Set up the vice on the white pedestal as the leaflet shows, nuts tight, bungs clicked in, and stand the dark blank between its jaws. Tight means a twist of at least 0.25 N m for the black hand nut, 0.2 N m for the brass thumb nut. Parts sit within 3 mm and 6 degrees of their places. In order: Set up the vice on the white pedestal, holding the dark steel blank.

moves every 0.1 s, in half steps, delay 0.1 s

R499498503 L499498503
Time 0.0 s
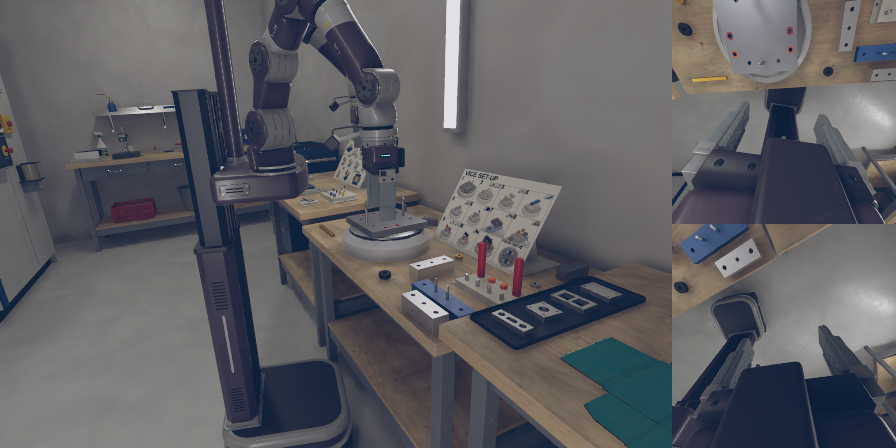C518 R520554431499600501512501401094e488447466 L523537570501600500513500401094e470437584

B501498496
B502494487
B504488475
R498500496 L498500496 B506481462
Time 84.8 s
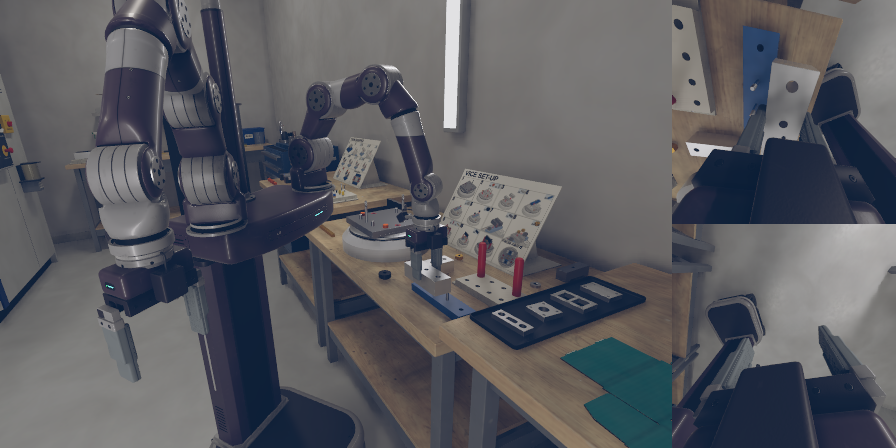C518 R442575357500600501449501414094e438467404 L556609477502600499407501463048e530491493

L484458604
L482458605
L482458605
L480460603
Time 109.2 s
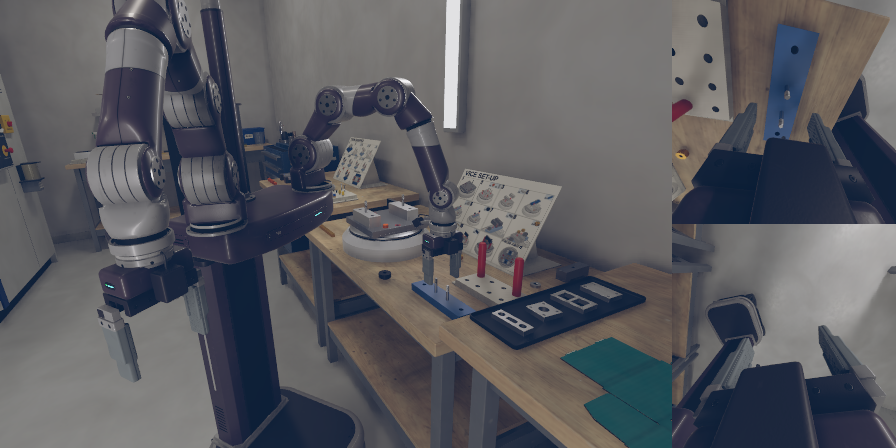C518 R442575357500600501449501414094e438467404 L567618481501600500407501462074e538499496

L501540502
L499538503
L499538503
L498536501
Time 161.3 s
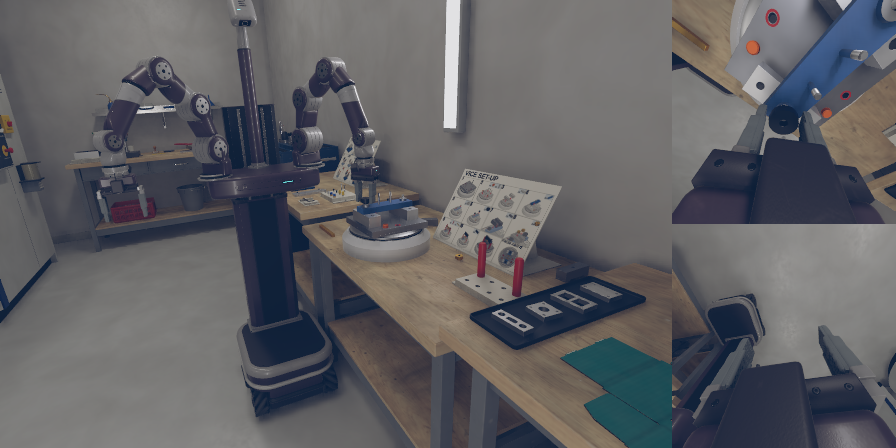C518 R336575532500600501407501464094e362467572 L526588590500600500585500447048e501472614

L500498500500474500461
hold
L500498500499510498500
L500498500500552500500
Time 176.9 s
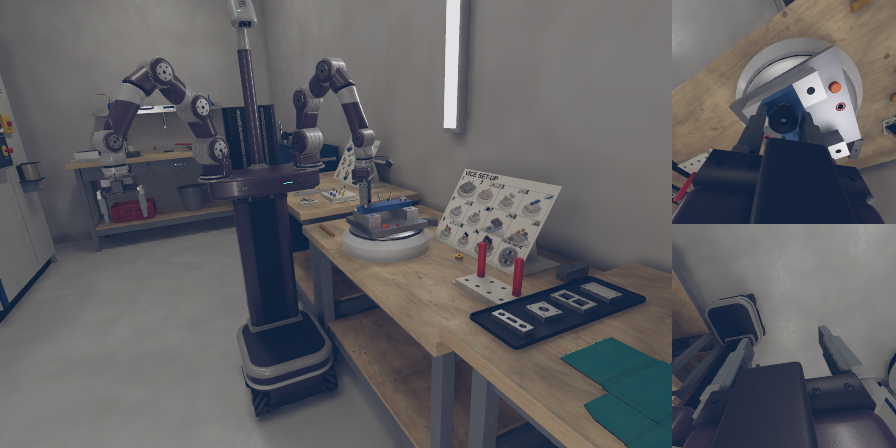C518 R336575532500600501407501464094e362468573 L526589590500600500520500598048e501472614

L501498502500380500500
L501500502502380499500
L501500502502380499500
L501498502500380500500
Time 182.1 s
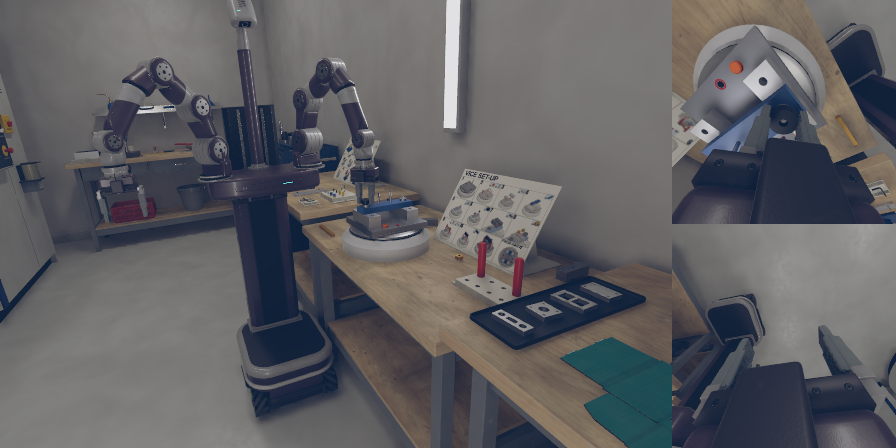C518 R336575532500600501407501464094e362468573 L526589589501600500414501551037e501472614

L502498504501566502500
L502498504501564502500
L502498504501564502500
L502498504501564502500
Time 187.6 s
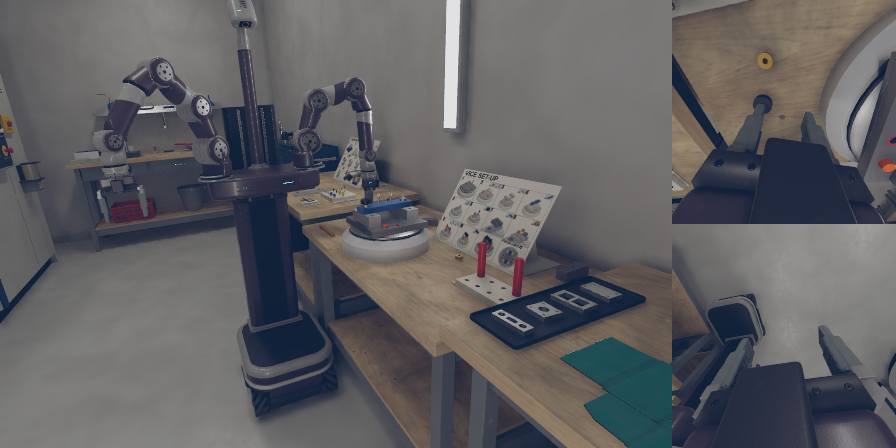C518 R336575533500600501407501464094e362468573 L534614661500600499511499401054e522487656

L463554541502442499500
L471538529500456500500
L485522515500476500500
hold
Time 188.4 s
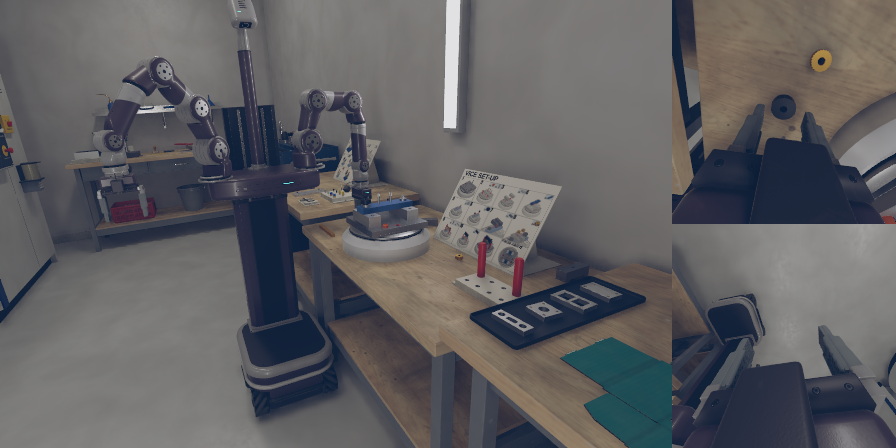C518 R336575533500600501407501464094e362468572 L527625669500600499549499413054e518499664

L497516499502498499500
L497530499
L500534500
L500532500
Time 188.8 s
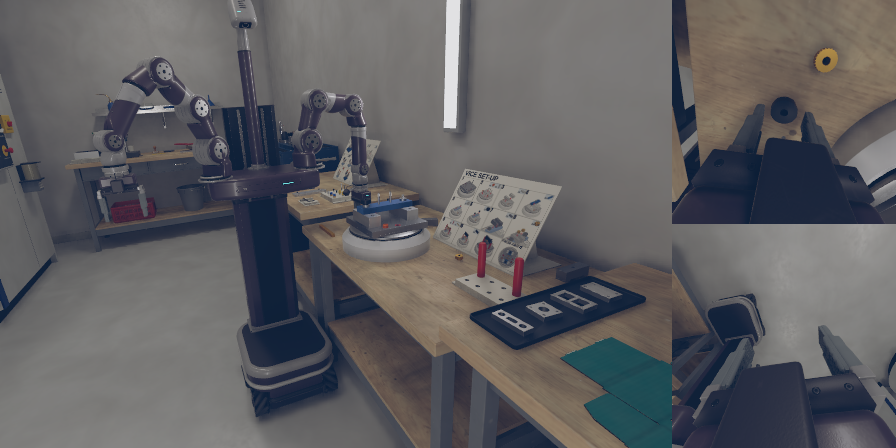C518 R336575533500600501407501464094e362468572 L527630669500600500550500413054e519502664

L500522500
L500512500
hold
hold
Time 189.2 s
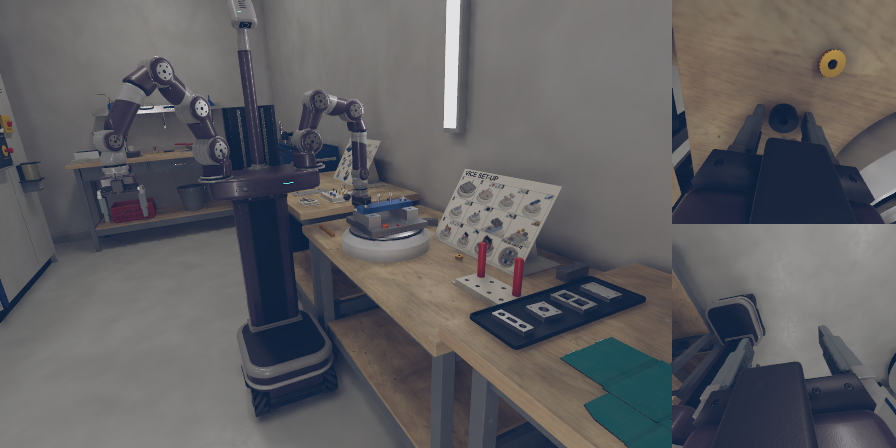C518 R336575533500600501407501464094e362468572 L527634669500600500550500413054e519508664

hold
L500498500500500500460
L500498500500500500460
L500500500500500500460
L500500500500500500490
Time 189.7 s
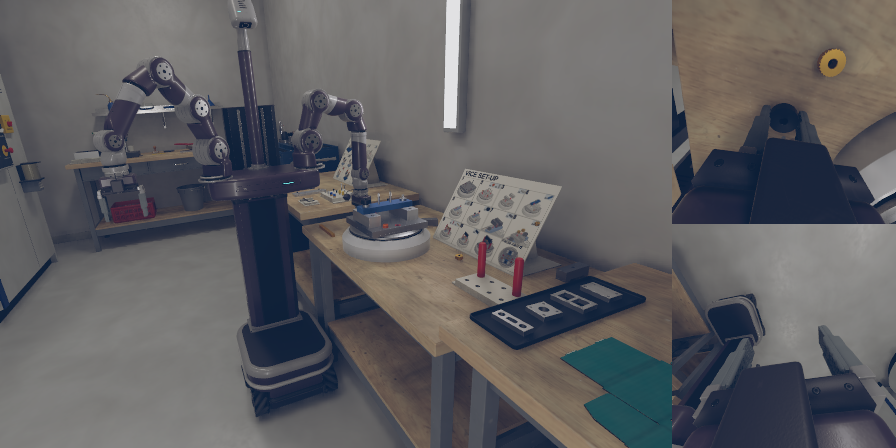C518 R336575533500600501407501464094e362468572 L527634669500600500550500413038e518508664

L500500500500500500490
L500500500500500500490
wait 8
L501476497
L507450495500498500500
L516428487500486500500
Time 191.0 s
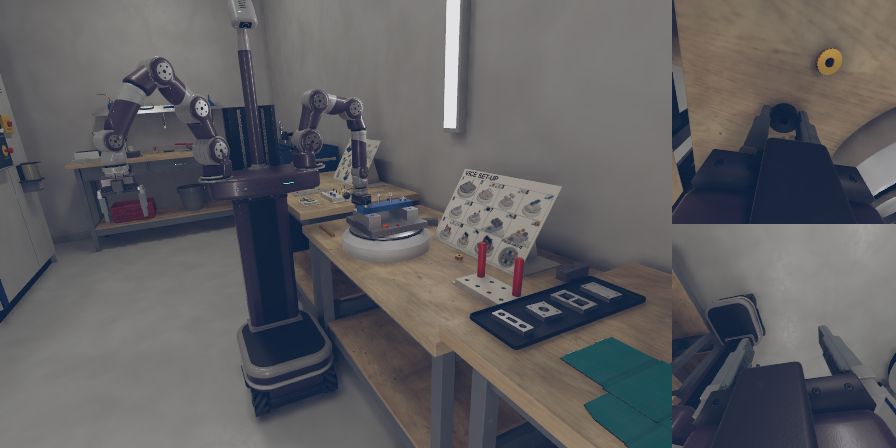C518 R336575533500600501407501464094e362468572 L527630668501600500550500413038e518506664

L526420479500472500500
L529424475499470503500
L531432476499472503500
L529438477500474500500
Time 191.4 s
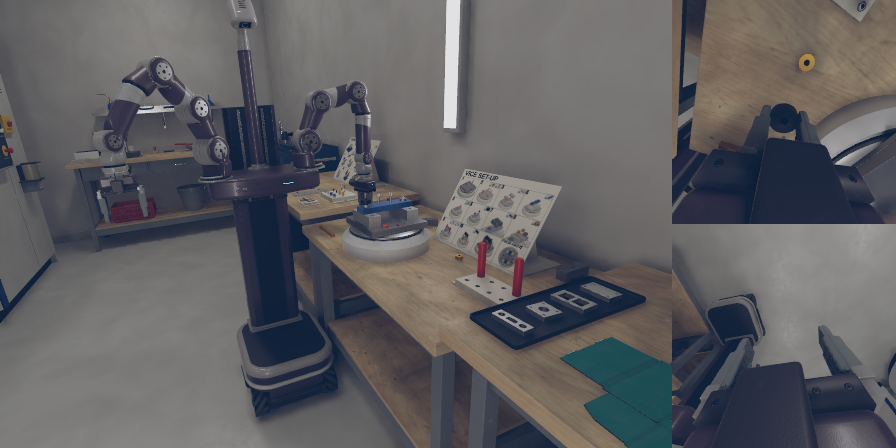C518 R336575533501600501407501464094e362468572 L532614664500600501565500424037e523490661

L525452481500476500500
L521466483497480499500
L519472483497482499500
L517472482500484500500
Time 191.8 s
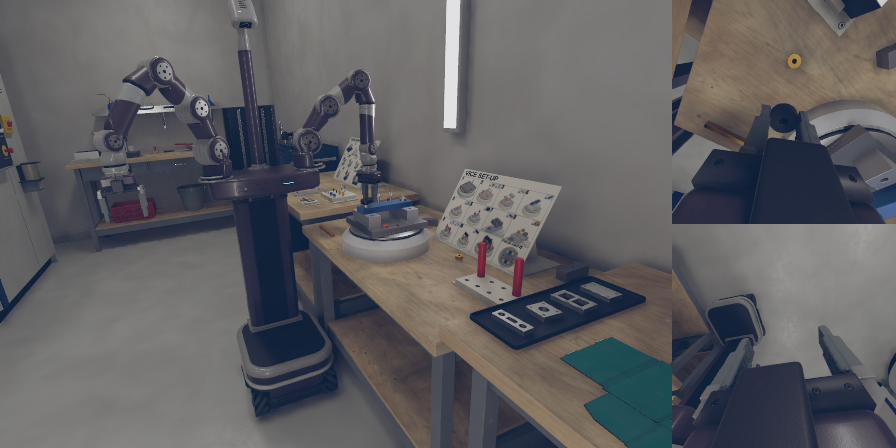C518 R336575533500600501407501464094e362468572 L537605659501600500576499436037e527480657

L515474485501484502500
L517474484501482502500
L528468473503470501500
L543462452500452500500
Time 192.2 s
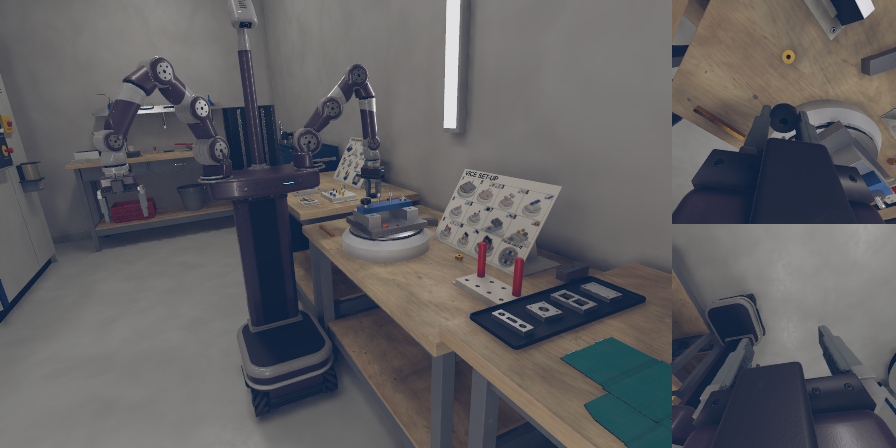C518 R336575533500600501407501464094e362468572 L540600656500600500584500447037e525475653

L551460436500438500500
L553462429498434501500
L550464427497434499500
L545466425497434499500
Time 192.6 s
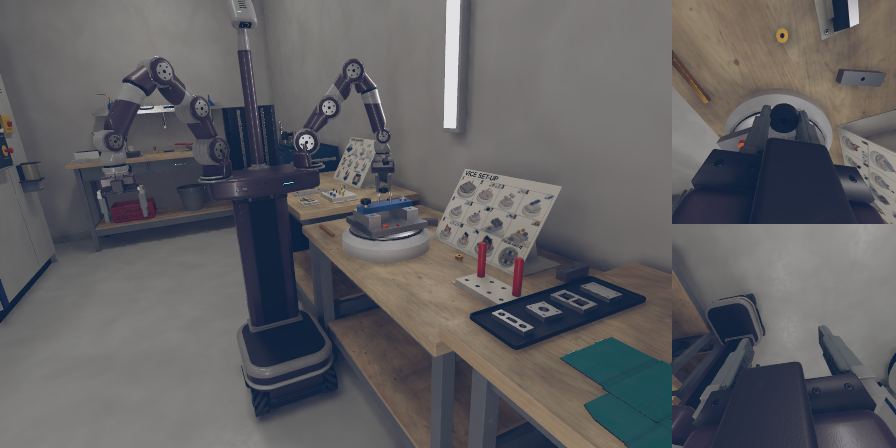C518 R336575532500600501407501464094e362468572 L551591642500600501599500488037e522471642

L540466425497434499500
L537466422498434501500
L532470420498434501500
L527474418499434498500
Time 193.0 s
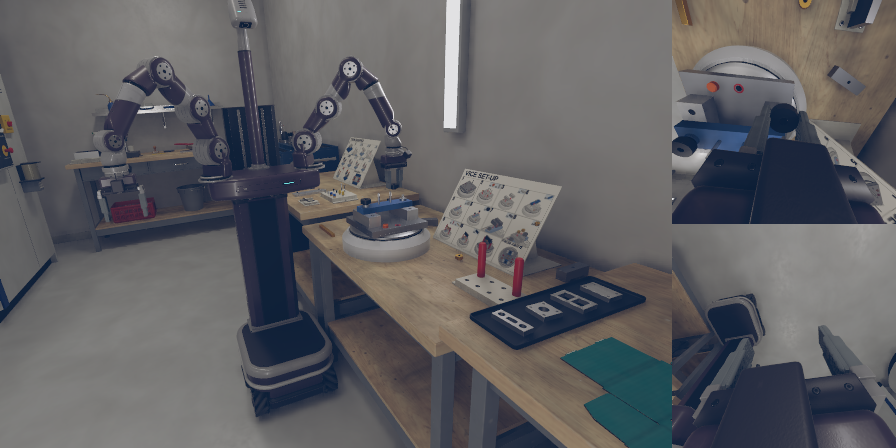C518 R336575533500600501407501464094e362468572 L559584626500600501593500536037e520470633

L522482417499434498500
L514490419498436501500
L508502434498448501500
L503516460497468499500
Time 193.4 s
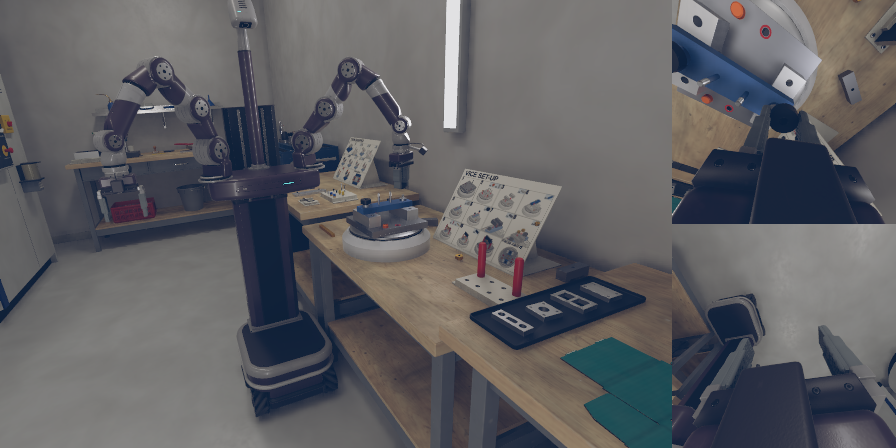C518 R336575532500600501407501464094e362468572 L563581609500600501567499574037e520472625

L501520480497486499500
hold
hold
hold
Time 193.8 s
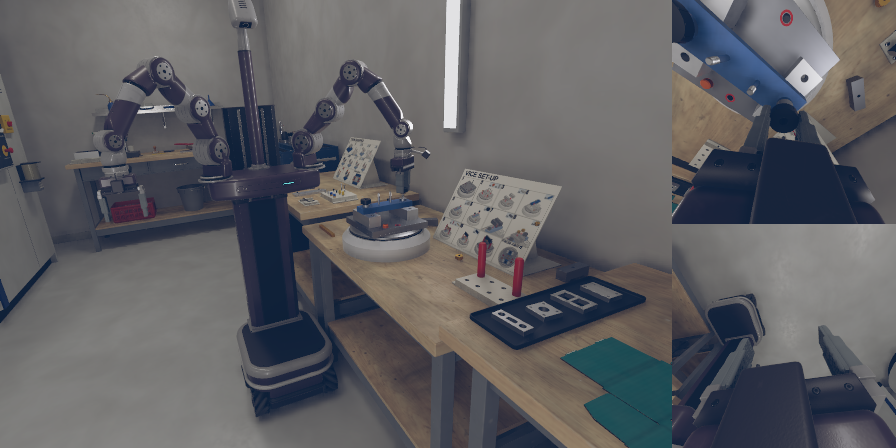C518 R336575532500600501407501464094e362468572 L564584604500600500560500580037e521474621

hold
hold
L499498503
L499496503
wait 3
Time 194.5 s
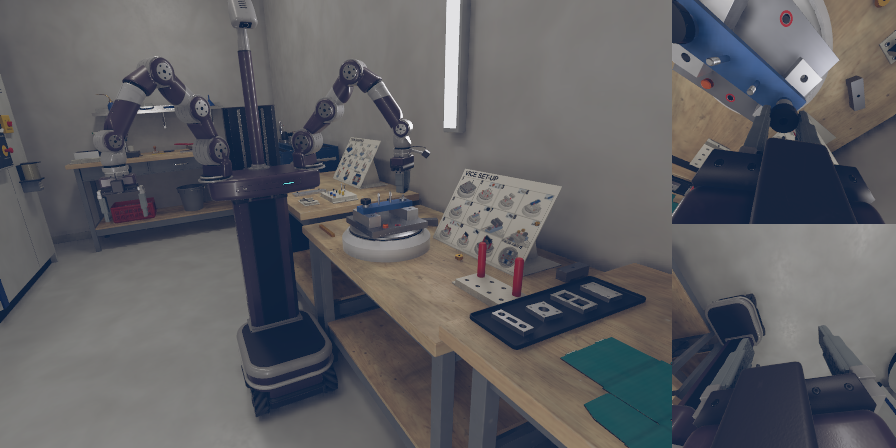C518 R336575532500600501407501464094e362468572 L563584605500600500560500580037e521474621

L499502503
L501506502
L501508502
L501510502
L499510503
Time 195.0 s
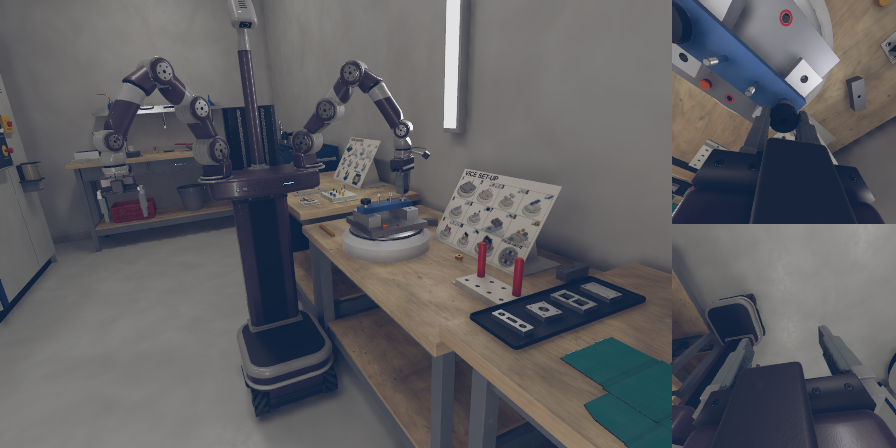C518 R336575532500600501407501464094e362468572 L564585605500600500560500580037e522475621

L499510503
L499508503
L498508501
L499506503
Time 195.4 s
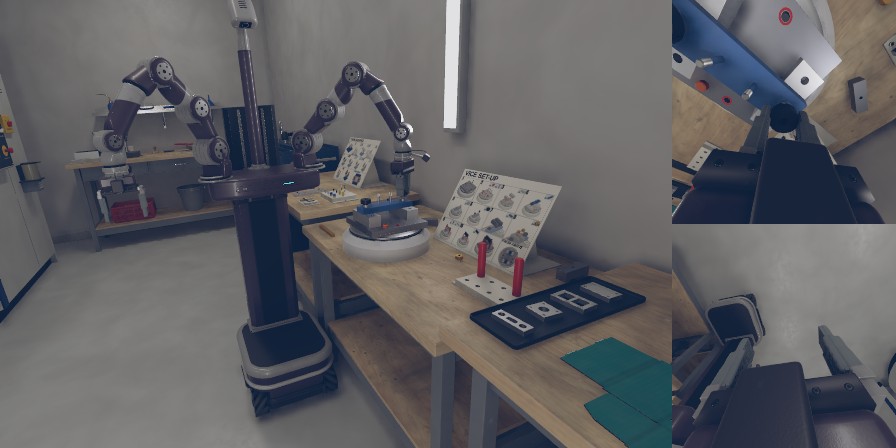C518 R336575532500600501407501464094e362468572 L564587605500600500560500580037e523476621

L499498503
hold
hold
hold
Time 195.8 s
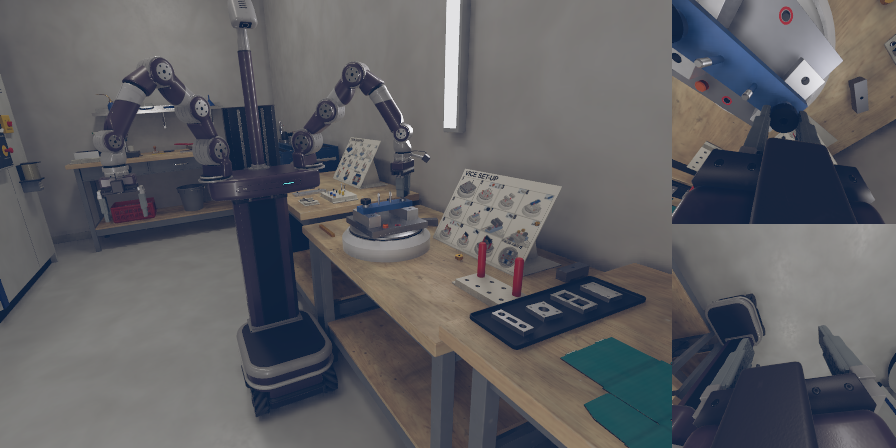C518 R336575532500600501407501464094e362468572 L564588605500600500560500580037e523476620

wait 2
L499498503500548500500
L497498503500598500500
L497498503500620500500
L497498503500622500500
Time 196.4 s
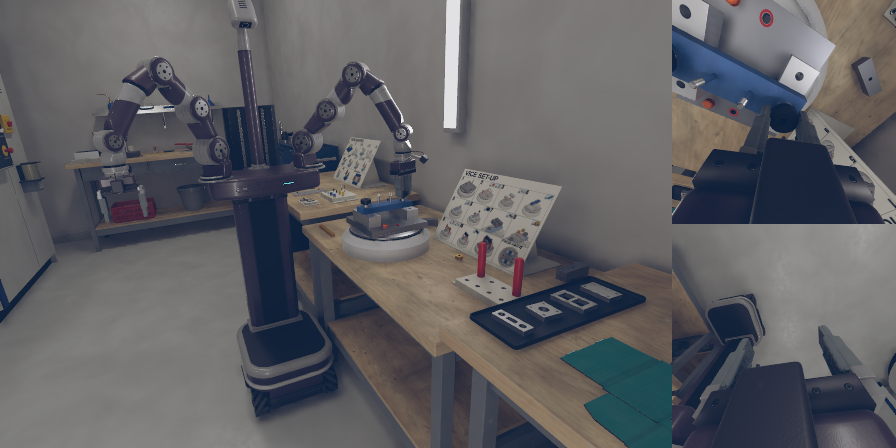C518 R336575532500600501407501464094e362468572 L564588605500600500583500555037e523476620

L497498503500622500500
L497498503498622501500
L497498503498622501500
L498498505500620500500
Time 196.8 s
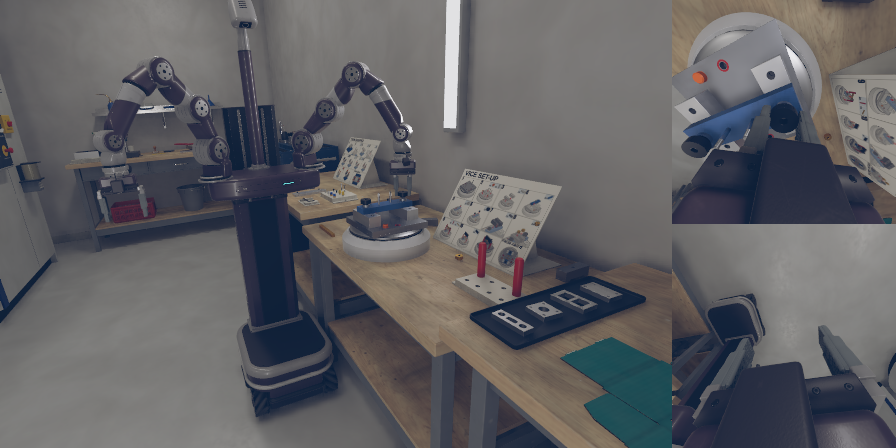C518 R336575532500600501407501464094e362468572 L563588605500600500595500469037e523476620

L498498505500620500500
L498498505500620500500
L498498505500622500500
L500498504500622500500
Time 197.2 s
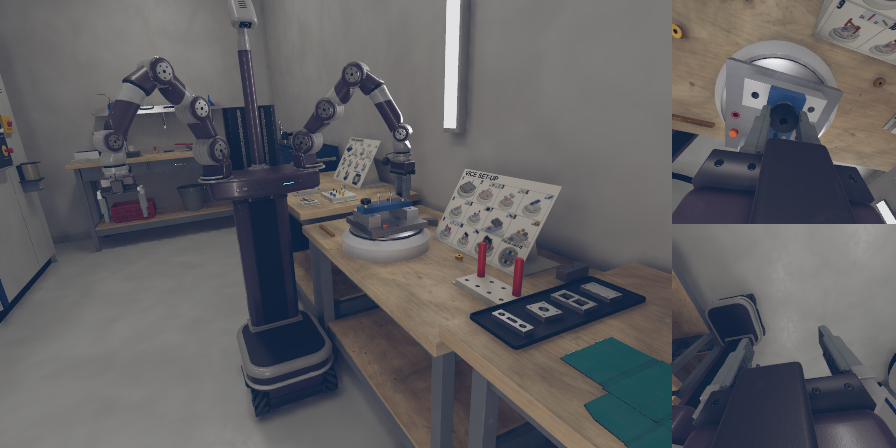C518 R336575532500600501407501464094e362468572 L563588605500600500535500407037e523476621

L500498504500622500500
L500498504500622500500
L500498504500620500500
L500498504498620501500
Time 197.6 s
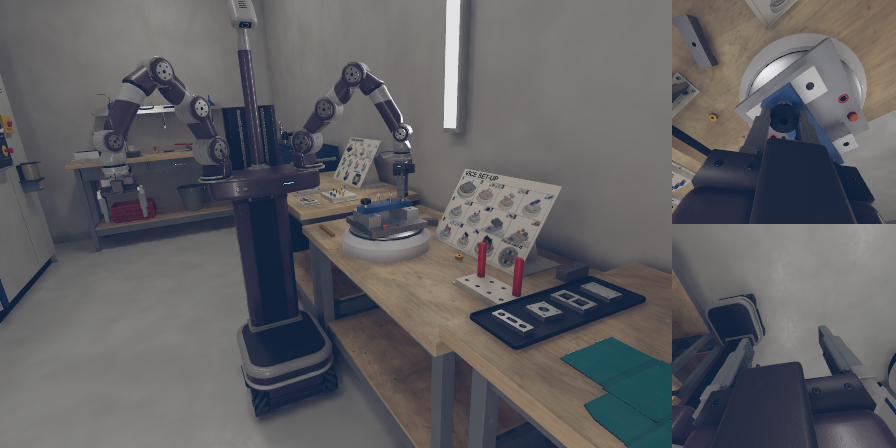C518 R336575532500600501407501464094e362468572 L563588605500600500449500414037e523476621

L502498504498622501500
L502498504498622501500
L502498504498622501500
L501498502498622501500
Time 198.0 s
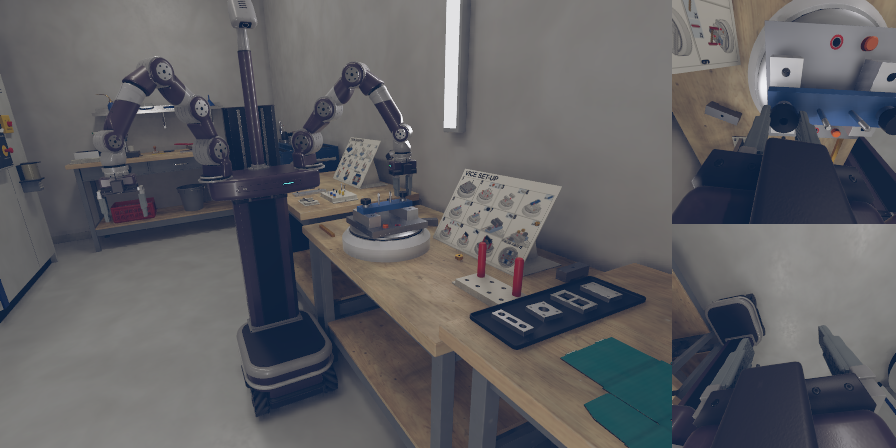C518 R336575532500600501407501464094e362468572 L563588605500600500401500486037e523476621

L501498502500622500500
L501498502500620500500
L501498502500620500500
L501498502500620500500
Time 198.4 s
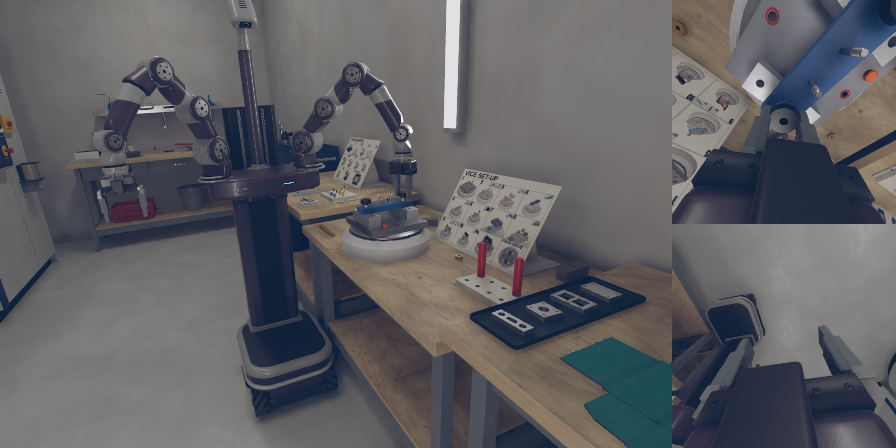C518 R336575532500600501407501464094e362468572 L564588605500600500428500569037e523476621

L499498503500620500500
L498498501500612500500
L499498503500572500500
L499498503
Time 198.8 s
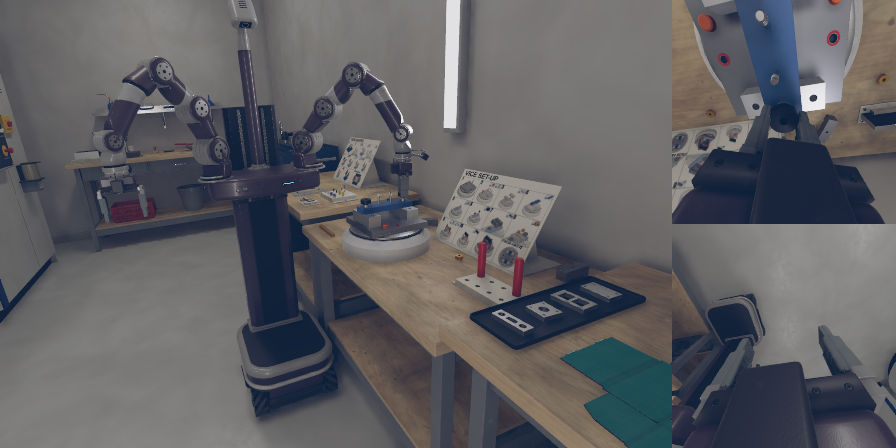C518 R336575532500600501407501464094e362468572 L564588605500600500506500600037e523476621

L499498503500504500500
hold
hold
L499498503501500502511
hold
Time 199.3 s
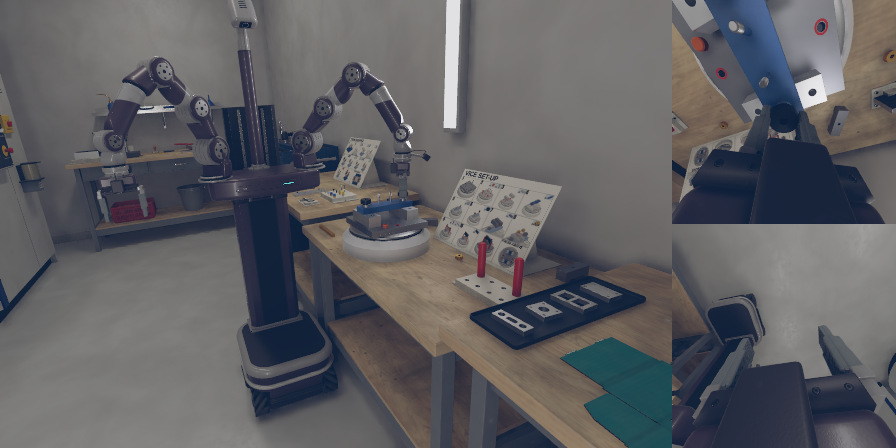C518 R336575532500600501407501464094e362468572 L564588605500600500518500598037e523476621

L499498503500500500500
hold
L498498501500492500500
L498498501500450500500
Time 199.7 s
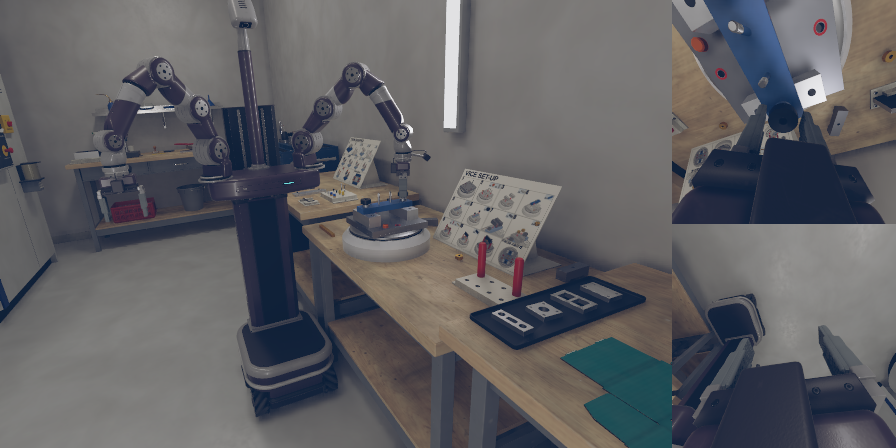C518 R336575532500600501407501464094e362468572 L564588605500600500517500598048e523476621

L499500503500404500500
L499500503500384500500
L501498502500380500500
L500498500502380499500
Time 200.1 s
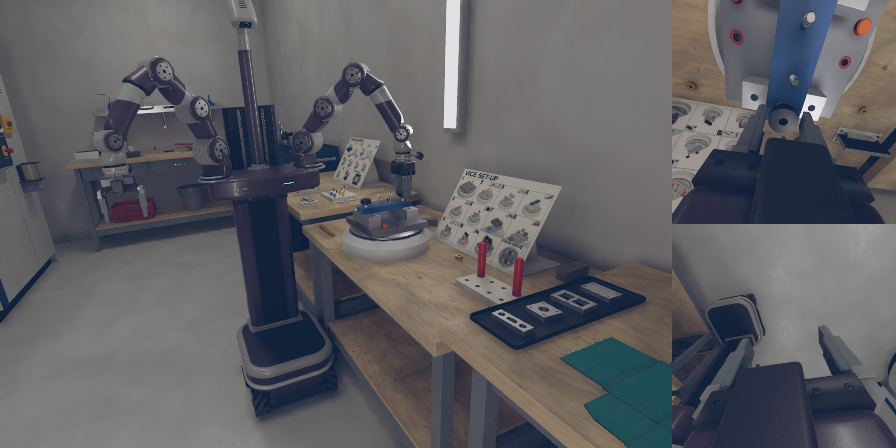C518 R336575532500600501407501464094e362468572 L564588605500600500451500587048e523477621

L498498501502380499500
L498498501500380500500
L499498503500378500500
L501498502500378500500
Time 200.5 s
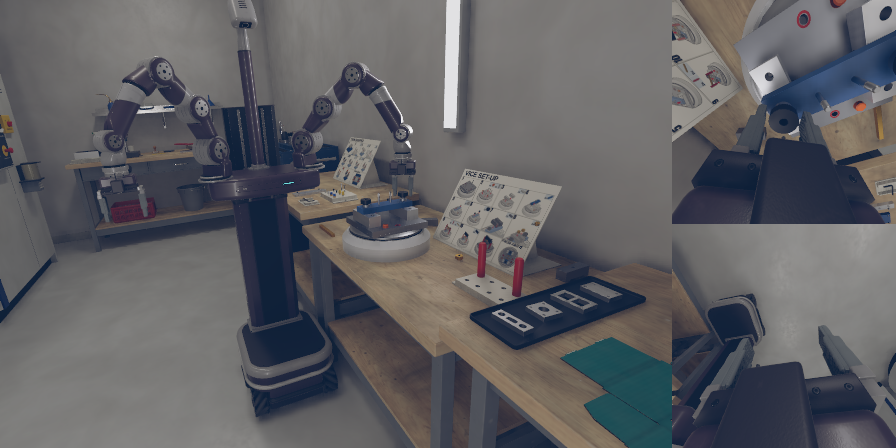C518 R336575532500600501407501464094e362468572 L563588605500600500401500516048e523476621

L501498502500380500500
L499498503500380500500
L498498501501380502500
L498500501501380502500
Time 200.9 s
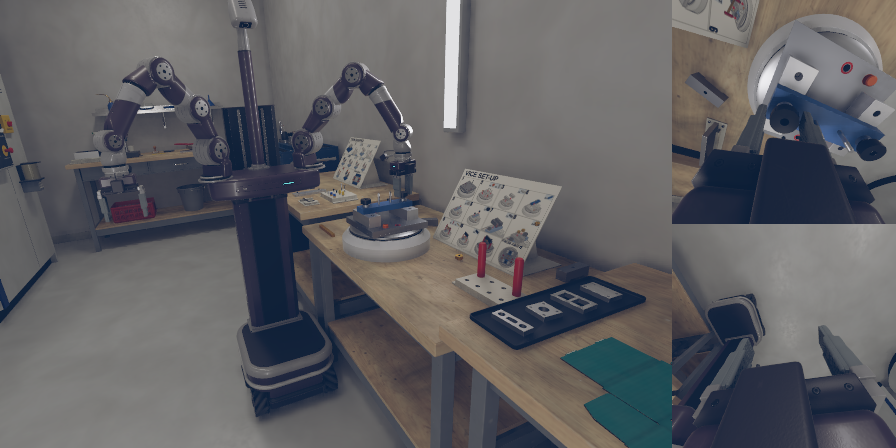C518 R336575532500600501407501464094e362468572 L564588605500600500426500433048e523476621

L499500503500378500500
L499498503502378499500
L498498501500380500500
L498498501500380500500
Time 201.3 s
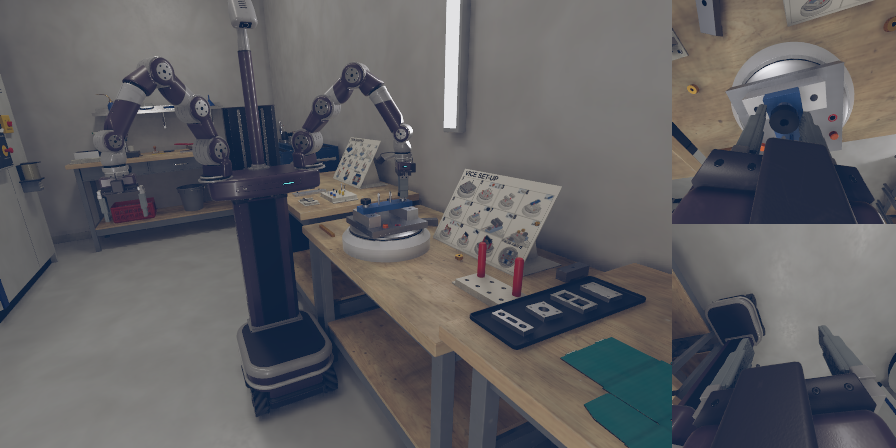C518 R336575532500600501407501464094e362468572 L564588605500600500507500400048e523477621

L499498503500380500500
L499498503500380500500
L499498503500380500500
L500498500500380500500
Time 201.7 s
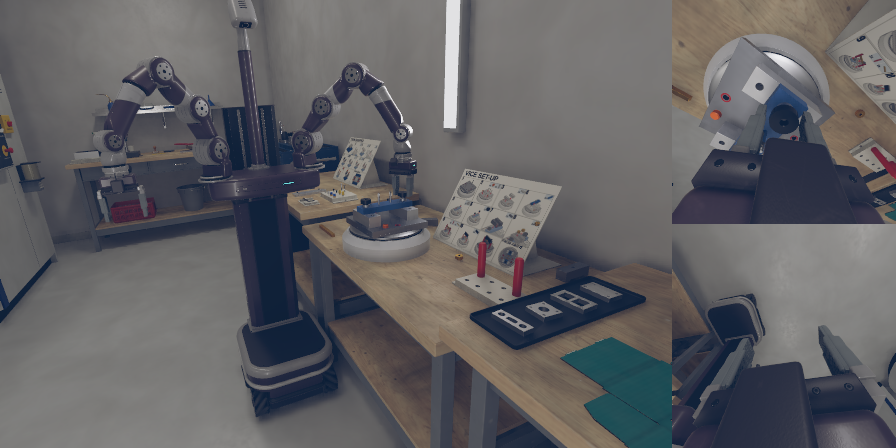C518 R336575532500600501407501464094e362468572 L563588605500600500582500443048e523477621

L500498500502386499460
L498500501502428499460
L499500503500476500460
L499500503500496500490
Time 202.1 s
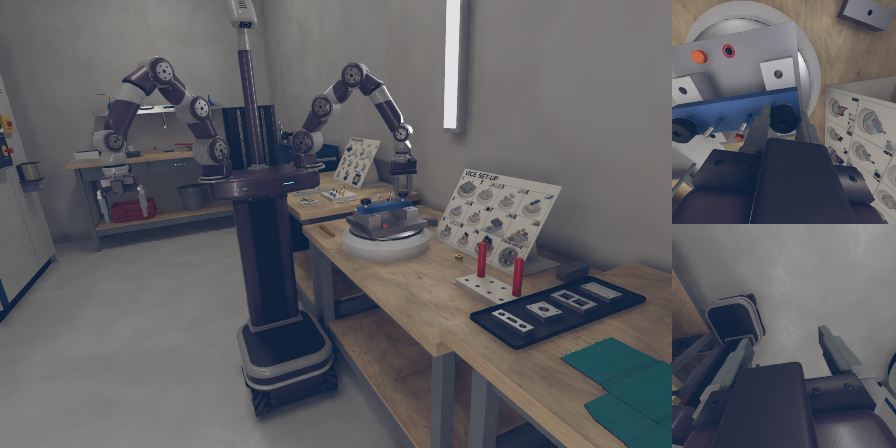C518 R336575532500600501407501464094e362468572 L563588605500600500600500505038e523477621

L499500503500508500490
L499500503498552501490
L499500503498596501500
L499500503498616501500
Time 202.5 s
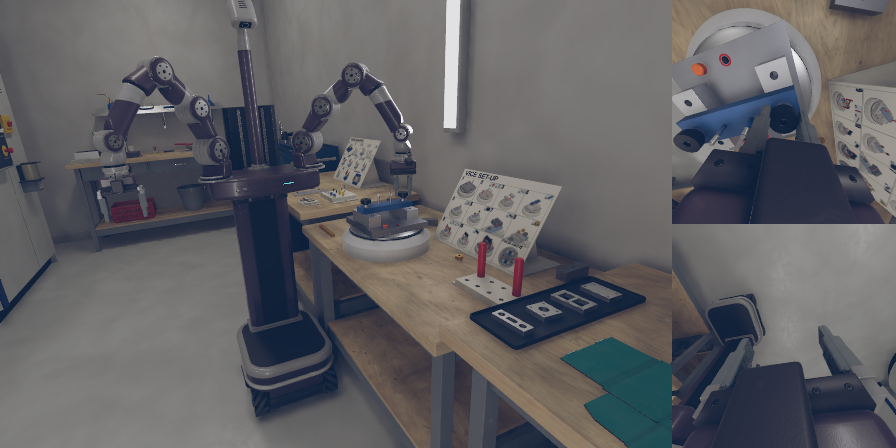C518 R336575532500600501407501464094e362468572 L563588605500600500598500480038e523477621

L499500503498620501500
L499500503498622501500
L499500503498620501500
L499500503498620501500
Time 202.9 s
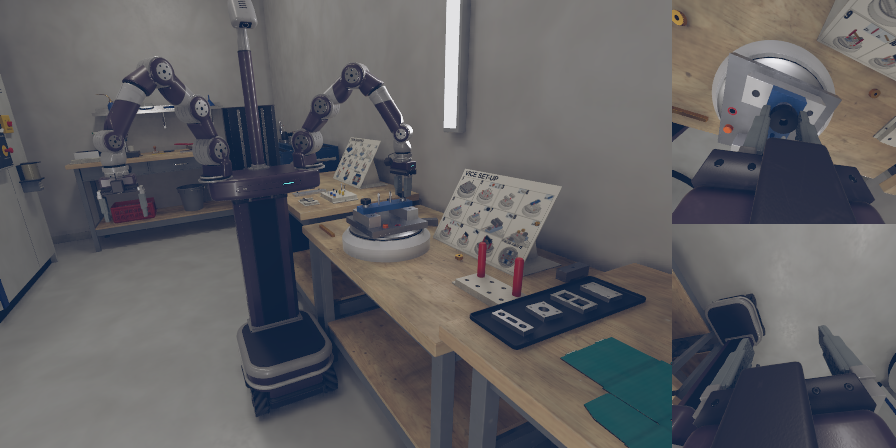C518 R336575532500600501407501464094e362468572 L564588605500600500546500411038e523477621

L499500503498620501500
L497500503498620501500
L497500503498622501500
L497500503498622501500
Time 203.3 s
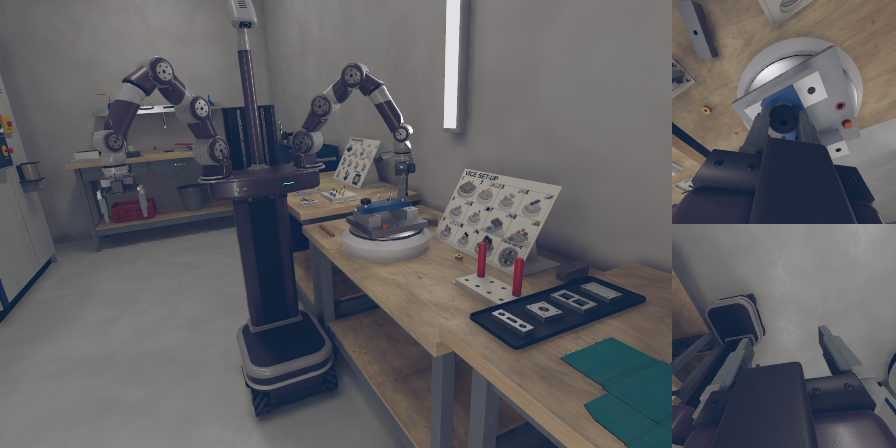C518 R336575532500600501407501464094e362468572 L564588605500600500459500409038e523477621

L497500503498620501500
L497500503499620503500
L498500505499620503500
Re500502500 L500500504499620503500e508496499
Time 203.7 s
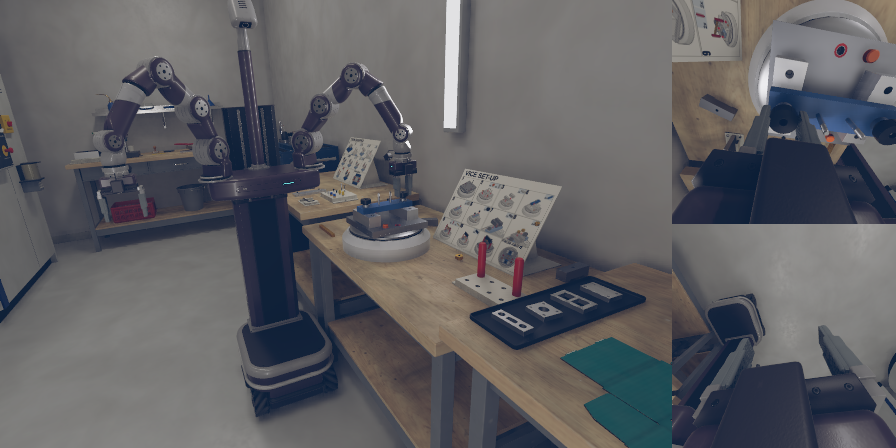C518 R336575532500600501407501464094e362468572 L563588605501600500403501475038e523477621

L500500504499620503500
L500500504499620503500
L500500504501620502500
L500500504500620500500
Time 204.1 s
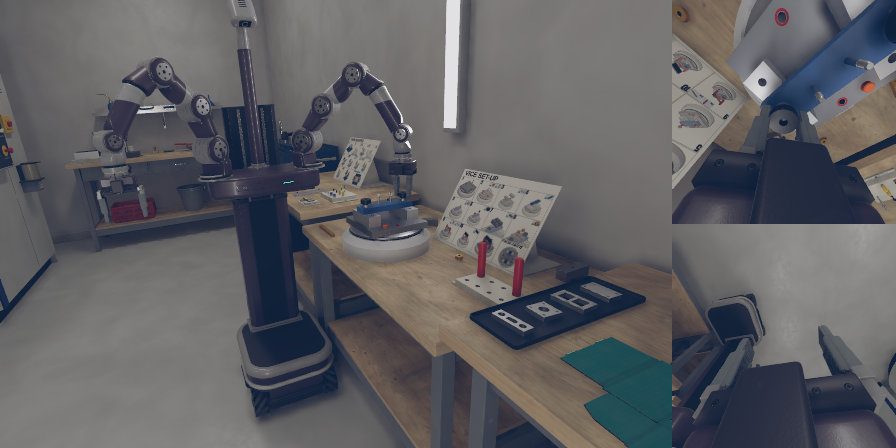C518 R336575532500600501407501464094e362468572 L563588605500600500420500561038e523476621

L500500504500620500500
L500500504500620500500
L500500504500612500500
L502500504500570500500
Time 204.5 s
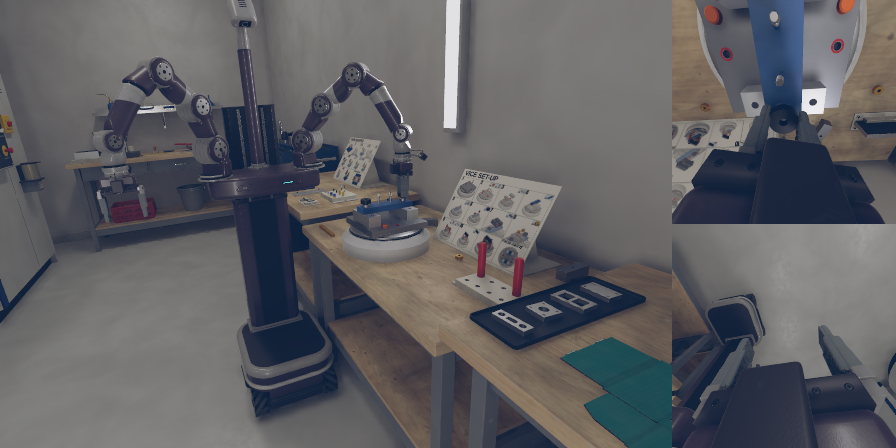C518 R336575532500600501407501464094e362468573 L563588605500600500497500600038e523476621

L502500504500526500500
hold
hold
L501500502500500500500
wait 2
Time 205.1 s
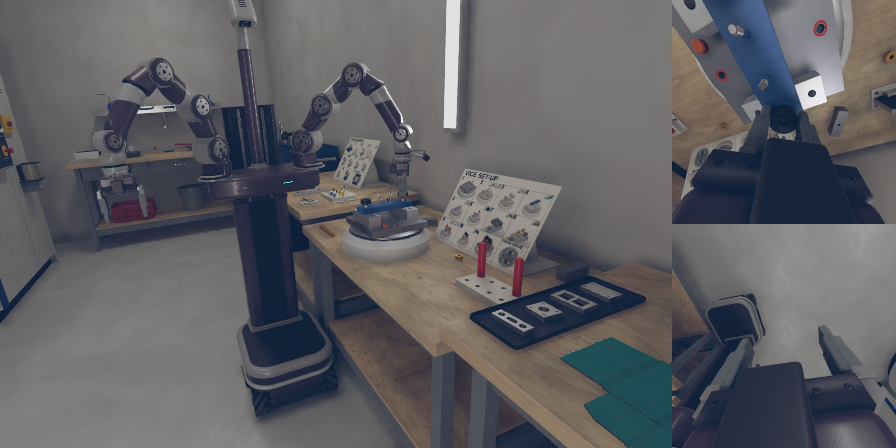C518 R336575532500600501407501464094e362468573 L563588605500600500519500598038e523477621

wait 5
L501498502500500500510
hold
hold
L498500501500468500500
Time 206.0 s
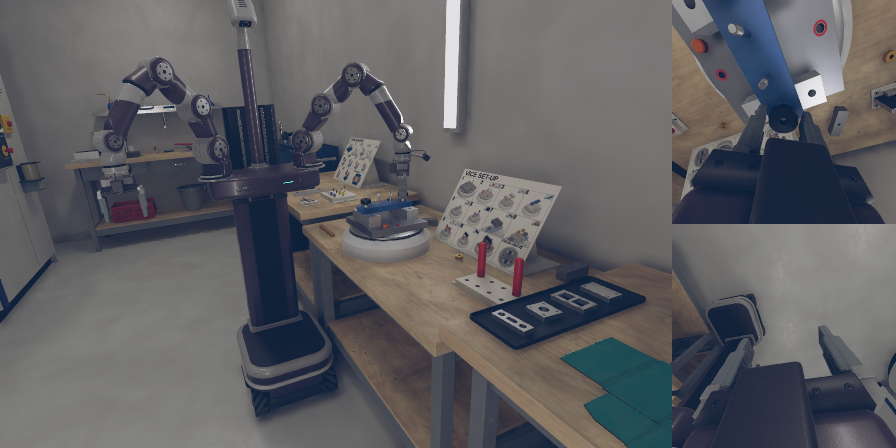C518 R336575532500600501407501464094e362468573 L563588605500600500519500598048e523477621

L499500503500420500500
L499498503500388500500
L499498503500380500500
L499498503502380499500
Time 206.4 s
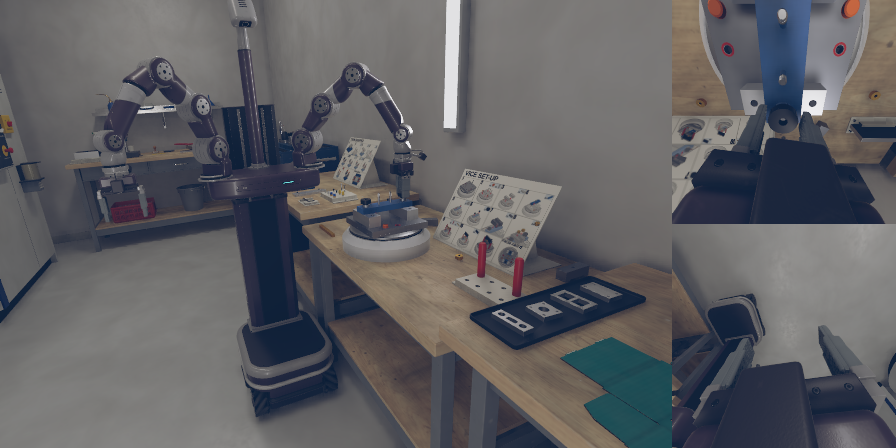C518 R336575532500600501407501464094e362468573 L563588605500600500469500595048e523477621

L501498502502380499500
L500498500500380500500
L498498501500378500500
L498498501500380500500
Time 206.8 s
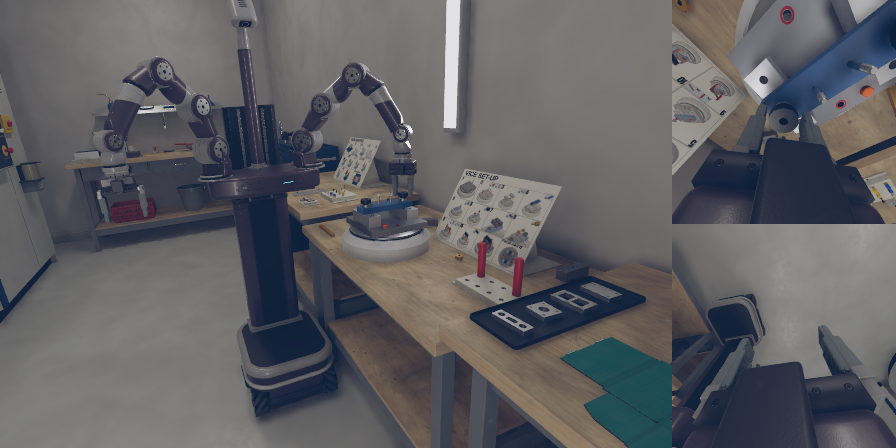C518 R336575532500600501407501464094e362468573 L564588605500600500406500535048e523477621

L499500503501380502500
L499500503501380502500
L499500503500380500500
L500498500500380500500
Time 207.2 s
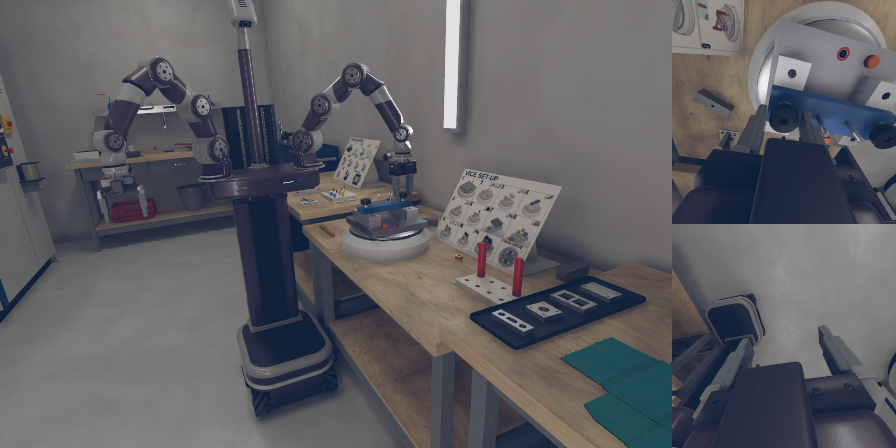C518 R336575532500600501407501464094e362468573 L563588605500600500414500449048e523477621

L498498501500378500500
L498498501502380499500
L501498502500380500500
L501498502500380500500
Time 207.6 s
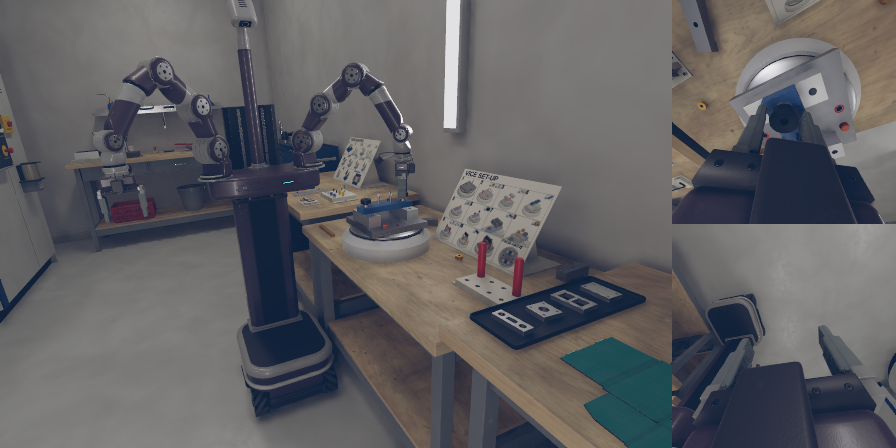C518 R336575532500600501407501464094e362468573 L563588605500600500487500401048e523477621

L499498503500380500500
L498500501500380500500
L498500501500378500500
L498498501500380500500
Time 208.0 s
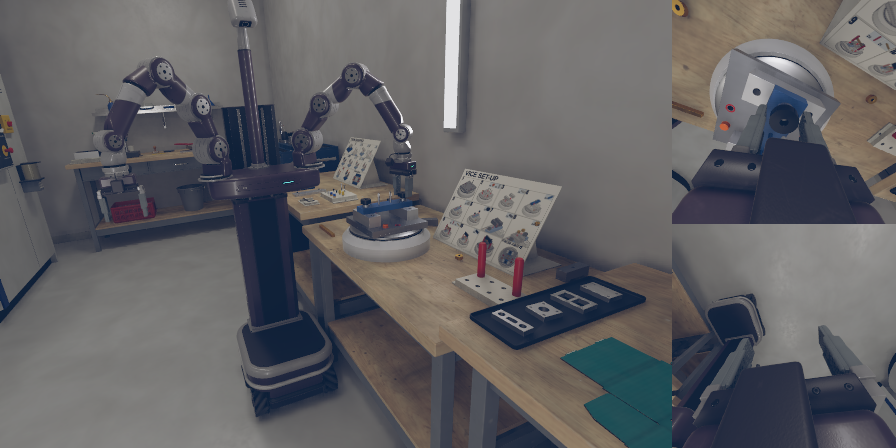C518 R336575532500600501407501464094e362468573 L563588605500600500569500428048e523477621

L499498503500380500460
L501498502500412500460
L499498503500458500462
hold
